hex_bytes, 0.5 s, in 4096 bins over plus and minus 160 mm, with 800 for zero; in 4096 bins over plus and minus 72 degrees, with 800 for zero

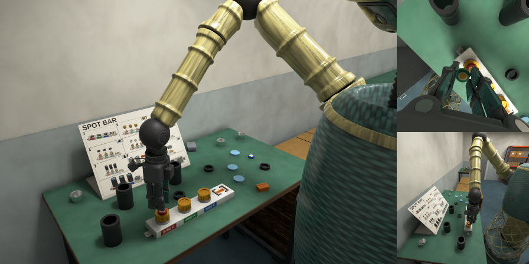R -125 568 744, -1 100 0, 29 0 96, 27. Base. Camera 1496, 0 41 91, 100 0 0

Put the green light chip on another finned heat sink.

675C3F7FD8017FF708CDC800800800
